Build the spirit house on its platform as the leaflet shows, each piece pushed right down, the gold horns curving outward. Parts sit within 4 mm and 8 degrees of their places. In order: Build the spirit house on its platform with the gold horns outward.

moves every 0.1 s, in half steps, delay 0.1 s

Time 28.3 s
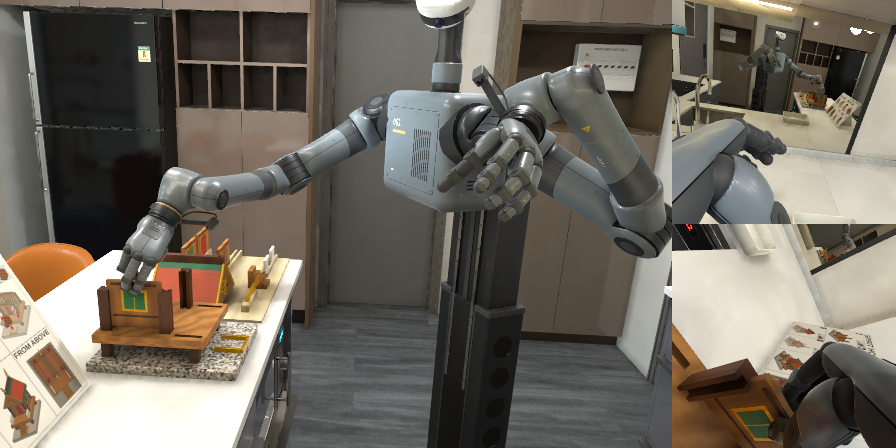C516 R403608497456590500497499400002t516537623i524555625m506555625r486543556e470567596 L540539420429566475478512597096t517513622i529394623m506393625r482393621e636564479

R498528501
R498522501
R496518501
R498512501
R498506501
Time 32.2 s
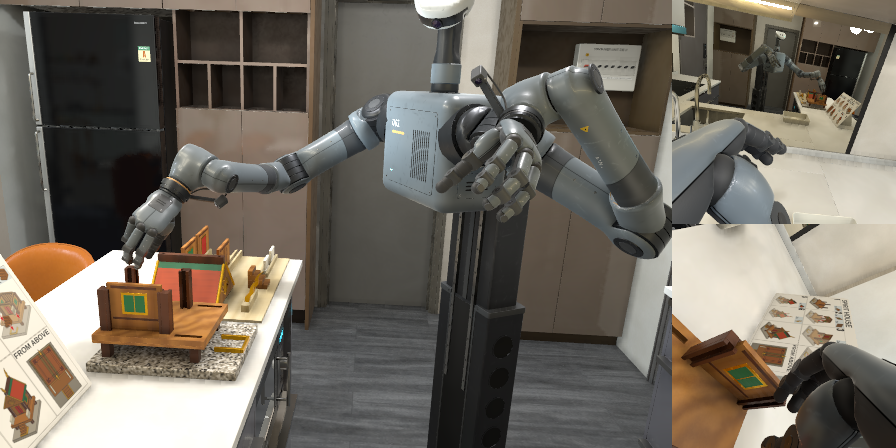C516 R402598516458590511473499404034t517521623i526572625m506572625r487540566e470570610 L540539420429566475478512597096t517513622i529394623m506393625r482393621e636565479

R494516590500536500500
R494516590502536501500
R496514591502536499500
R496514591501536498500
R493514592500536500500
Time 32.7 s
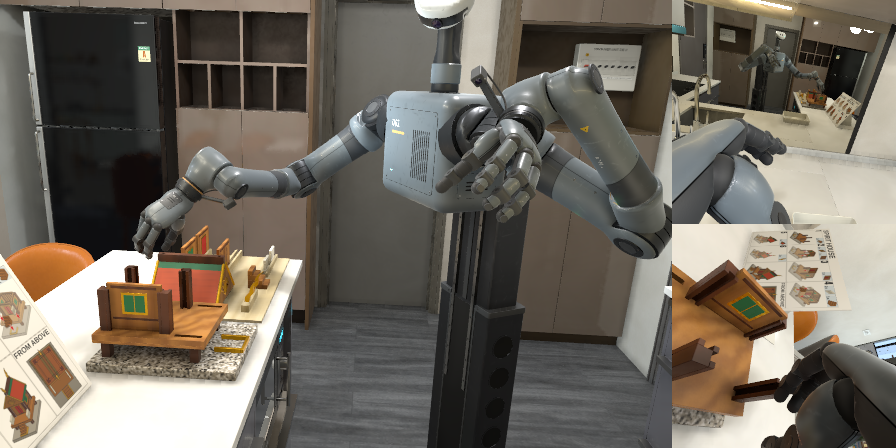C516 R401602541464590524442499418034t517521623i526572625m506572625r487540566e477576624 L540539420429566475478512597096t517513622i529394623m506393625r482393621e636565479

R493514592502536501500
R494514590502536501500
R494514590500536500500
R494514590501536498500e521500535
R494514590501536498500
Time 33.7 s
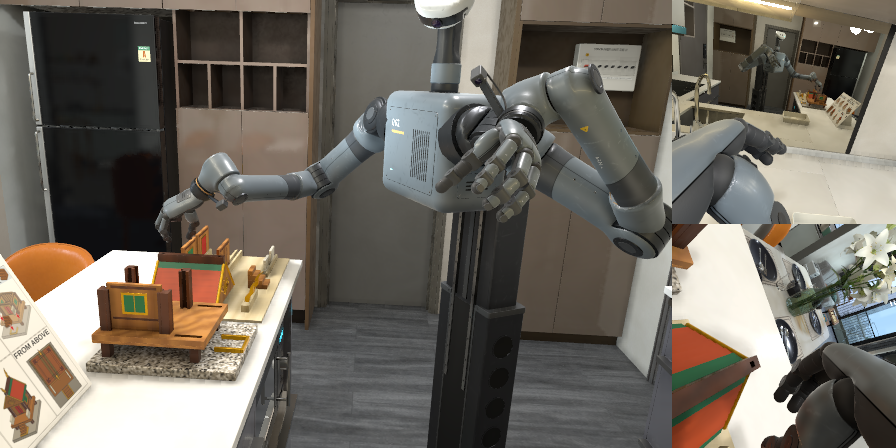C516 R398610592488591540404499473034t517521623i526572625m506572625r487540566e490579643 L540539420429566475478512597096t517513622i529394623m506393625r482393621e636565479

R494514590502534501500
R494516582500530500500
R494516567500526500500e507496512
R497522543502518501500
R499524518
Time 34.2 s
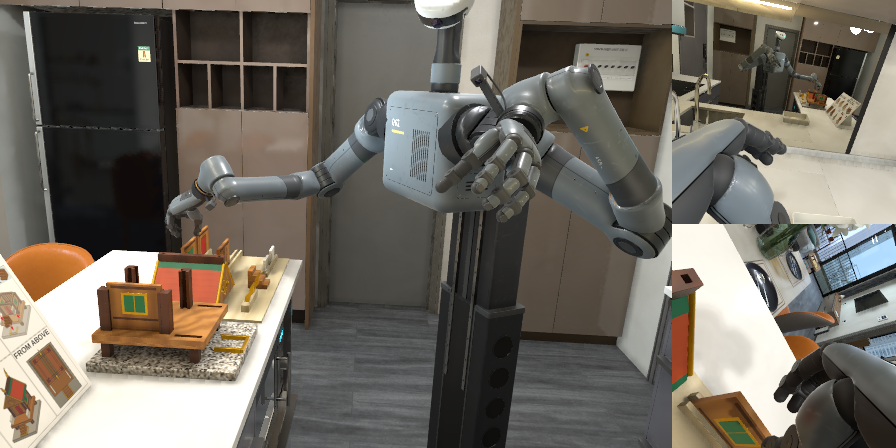C516 R397614615501591542400500503034t517521623i526572625m506572625r487540566e494579647 L540539420429566475478512597096t517513622i529394623m506393625r482393621e636565479

R501516502500502500500
hold
hold
hold
R498508499t500503500i500497500m500496499
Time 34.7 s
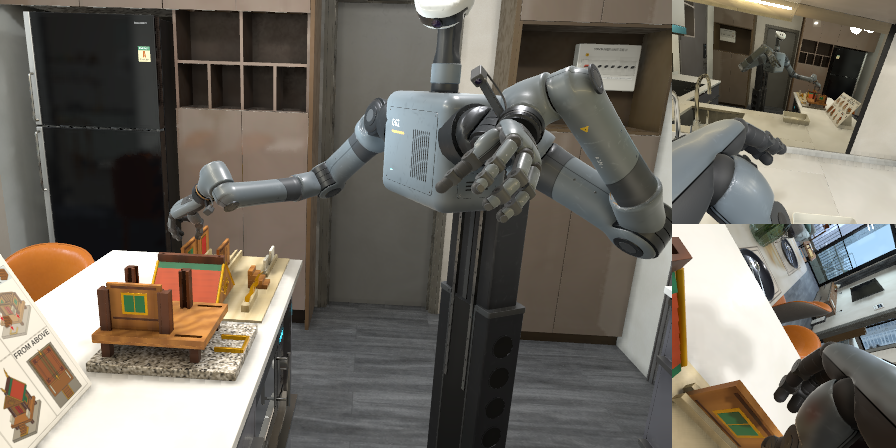C516 R397617617503591542400500507034t517521623i526572625m506572625r487540566e495580647 L540539420429566475478512597096t517513622i529394623m506393625r482393621e636565479

R498518499t500505500i500495500m500494499
R498528499i500495500m500494500
R500534500t500504500i500495500m500495500
R500530500501498498500t500504500i500495500m500495500
R500522500i499495500m500495500
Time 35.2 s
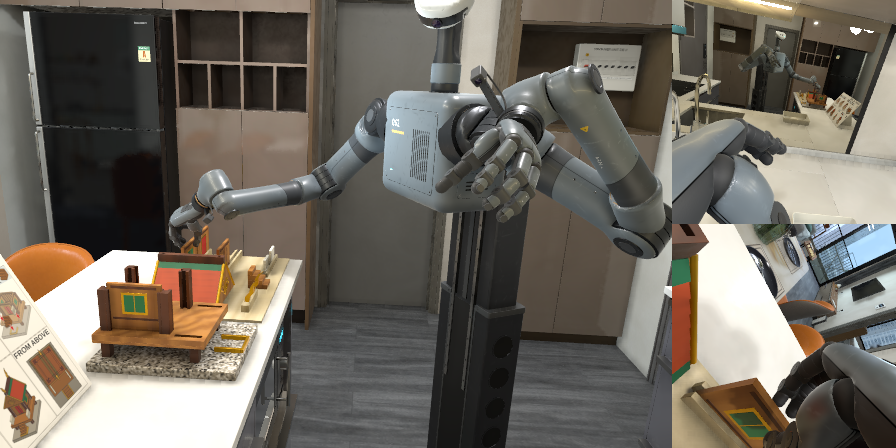C516 R397624617503590542400500507022t517527623i525566625m506565625r487540566e495581646 L540539420429566475478512597096t517513622i529394623m506393625r482393621e636565479

R500512500t500504500i499495500m500495500
Rt500504500i499494500m500495500
Rt500504500i499494500m500495500
Rt500504500i499494500m500495500
Rt500504500i499494500m500495500
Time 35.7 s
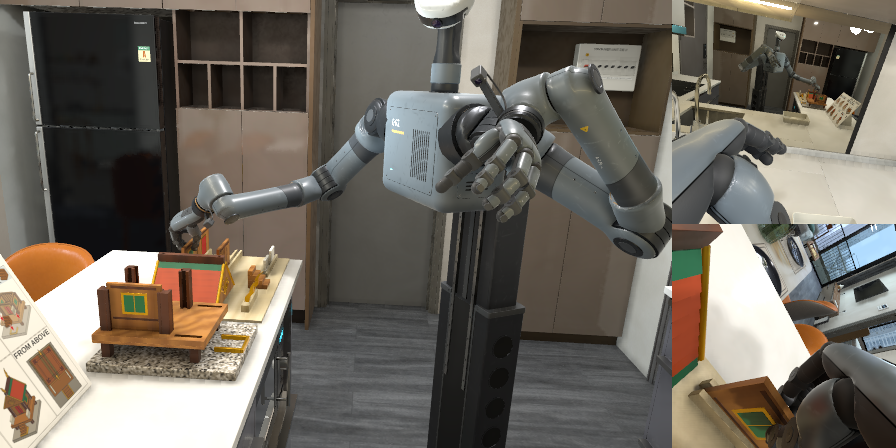C516 R397626617503590543400500506008t517533624i524557625m506557625r487540566e496582645 L540539420429566475478512597096t517513622i529394623m506393625r482393621e636565479

Rt500501500m500497500
Rt501513496i499493497m500495497r500500499
Rt503527489i499487494m500489493r500500497
Rt505535483i499483491m500485491
Rr500500497
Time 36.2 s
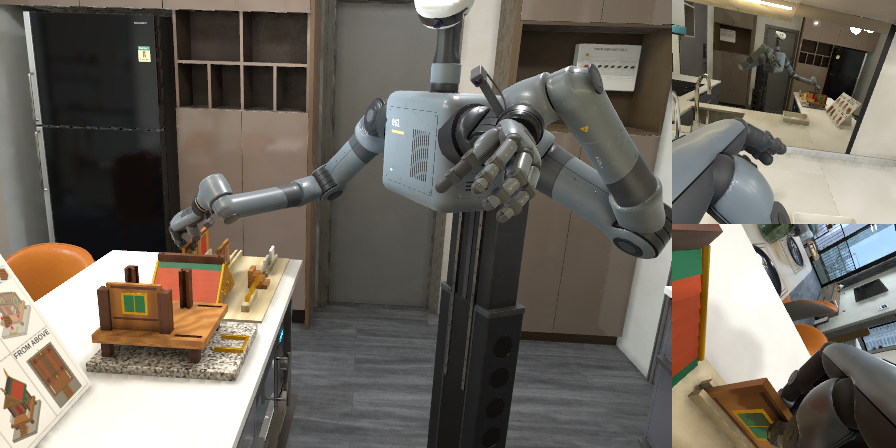C516 R397626617503590543400500506002t516535623i524554625m506554624r487540564e496582645 L540539420429566475478512597096t517513622i529394623m506393625r482393621e636565479

Rt505534483i498481491m500484491r500500497
Rr500500497
R500496500r500500497
R500486500
R500472500r500501497
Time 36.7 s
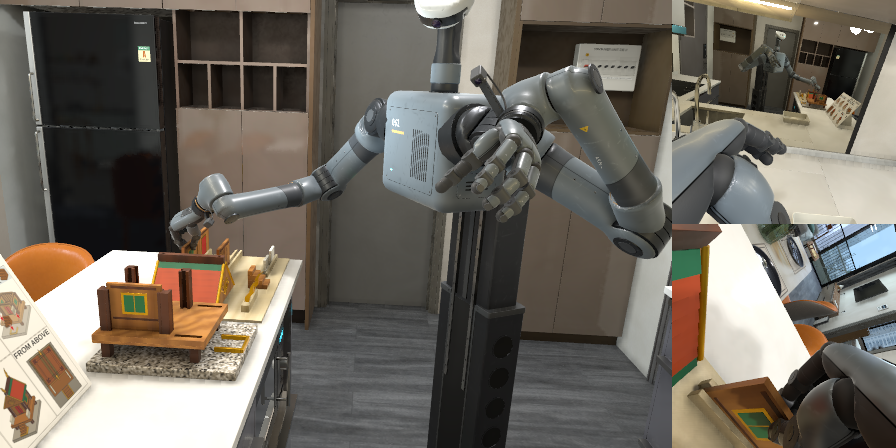C516 R397625617503590543400500506002t516536623i524554625m506554624r487540560e496581646 L540539420429566475478512597096t517513622i529394623m506393625r482393621e636565479

R501454498
R502436494500498500500
R503420482500492500500r500501499e486480511
R505410468500486500500e481476509
R506414452501476498500
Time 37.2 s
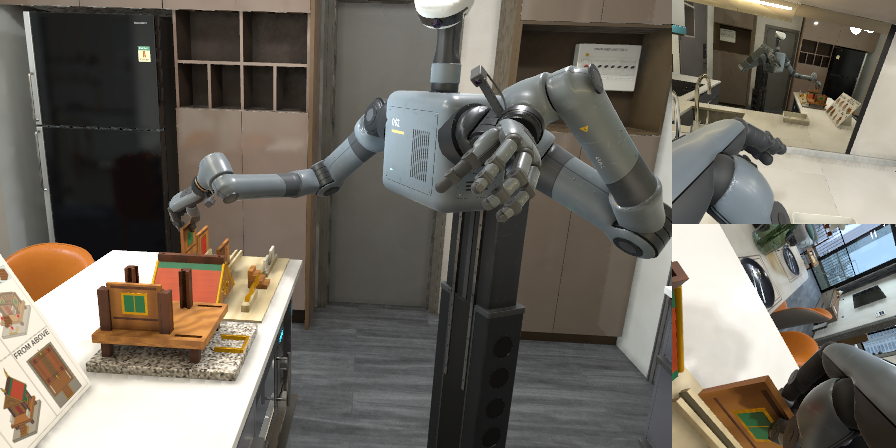C516 R397609615501591543400500502002t516536623i524554625m506554624r487542557e494578647 L540539420429566475478512597096t517513622i529394623m506393625r482393621e636565479

R508428438501468498500
R509448430500464500500
R509464428500464500500
R509474428501464498500
R509482428501464498500
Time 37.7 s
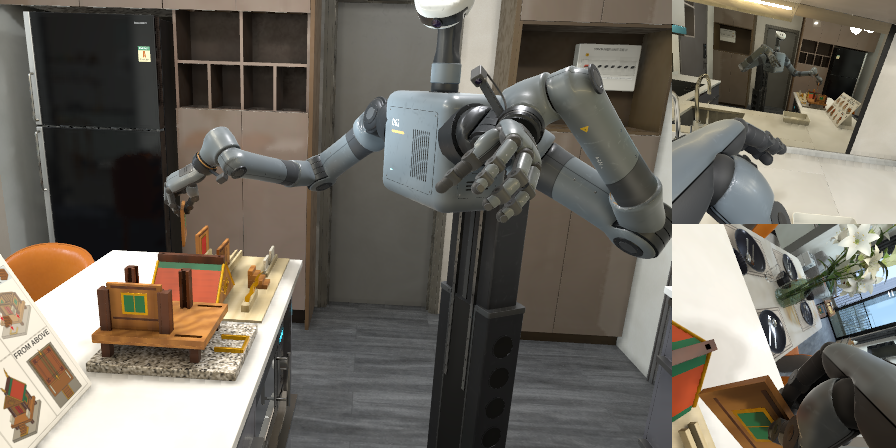C516 R399593597488590541404501471002t516536623i524554625m506554624r487542557e489575647 L540539420429566475478512597096t517513622i529394623m506393625r482393621e636565479

R509484428500464500500
R509484428498464499500
R509484428499462498500
R509482428500462500500
R509484430500464500500
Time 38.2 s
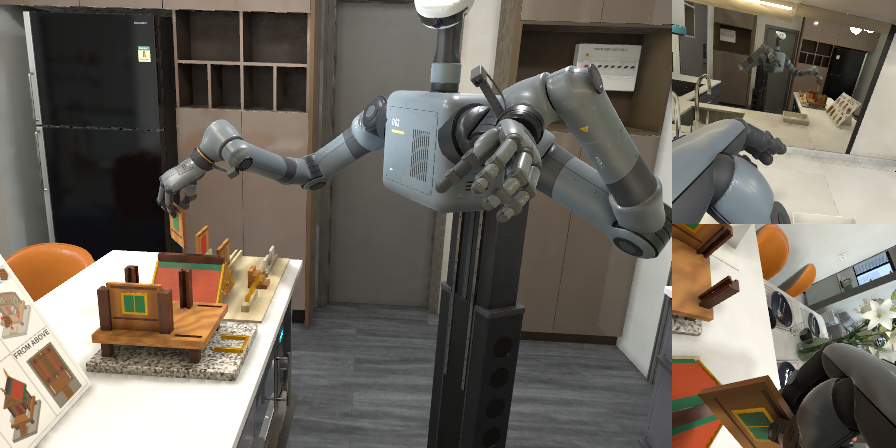C516 R401589577476590535420502440002t516536623i524554625m506554624r487542557e484573642 L540539420429566475478512597096t517513622i529394623m506393625r482393621e636565479

R509484430500464500500
R509484430500464500500
R509482430499464498500
R509482430499464498500
R509484430500462500500
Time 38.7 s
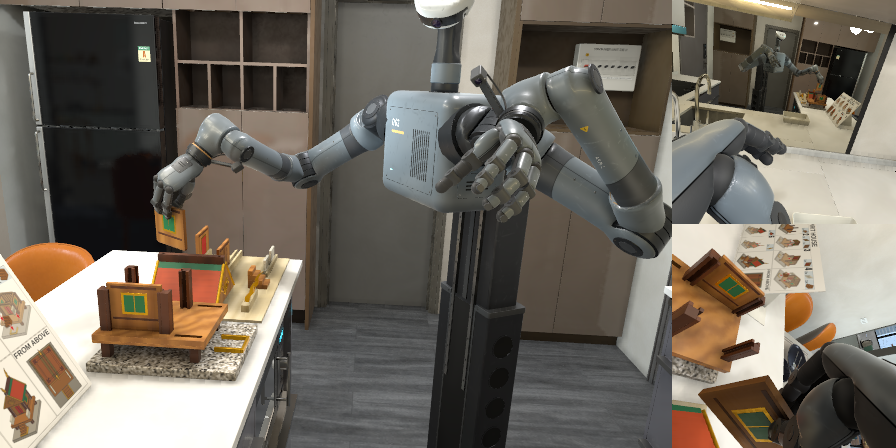C516 R403585557466591526445503417002t516536623i524554625m506554624r487542557e478571636 L540539420429566475478512597096t517513622i529394623m506393625r482393621e636565479

R509484430500462500500
R509482430500464500500
R507482429498464499500
R508486431499464498500t506533484r500501499
R506502439500468500500
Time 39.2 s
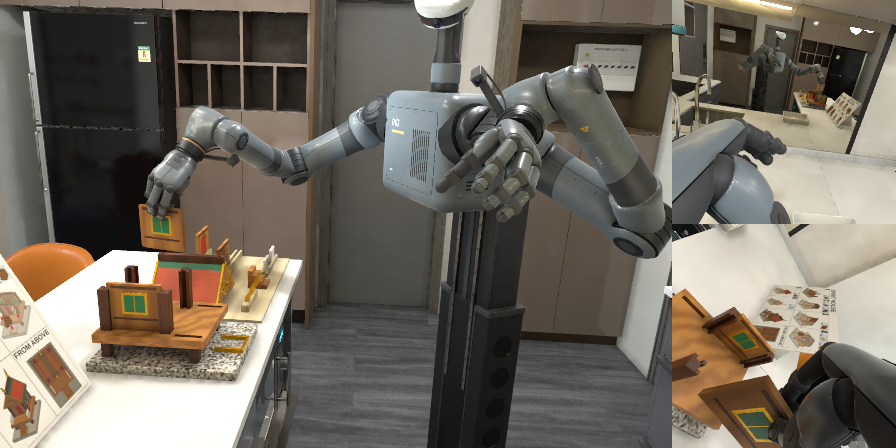C516 R405580537460591513477503403002t516536623i524554625m506554624r487542557e472567626 L540539420429566475478512597096t517513622i529394623m506393625r482393621e636565479

R505518449500474500500
R505526470498484499500
R502524488498492499500
R501518498
R499506502500500500500
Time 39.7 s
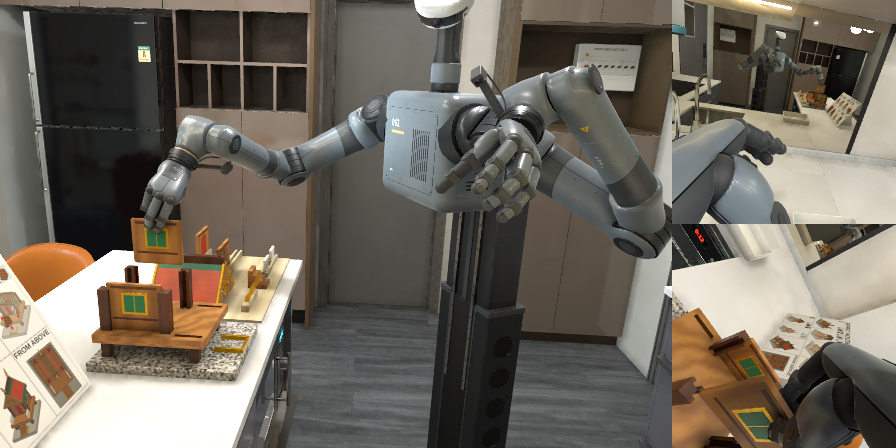C516 R406585527459591505494503400002t517536623i524554625m506554624r486543556e470566620 L540539420429566475478512597096t517513622i529394623m506393625r482393621e636565479

hold
hold
R500500500498498501500
R500502500498496501500
R500502500498496501500
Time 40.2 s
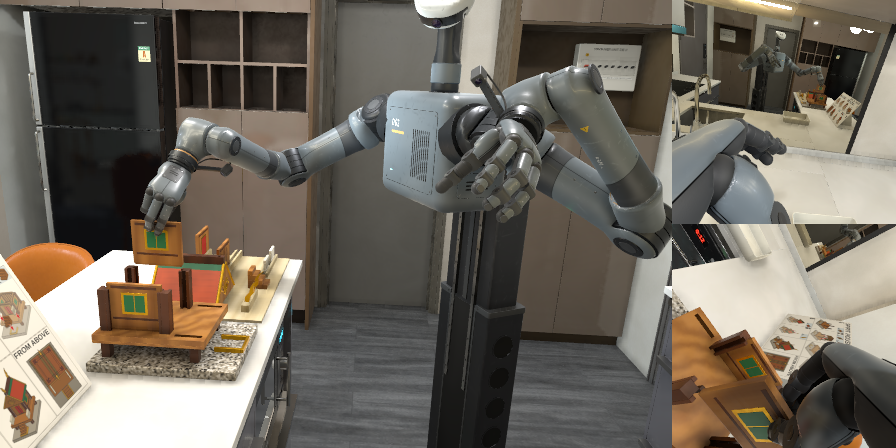C516 R406586527458591504495502400002t517536623i524554625m506554624r486543556e470567621 L540539420429566475478512597096t517513622i529394623m506393625r482393621e636565479

R498502499498496501500
R500506500
R500508500
R500510500
R500510500
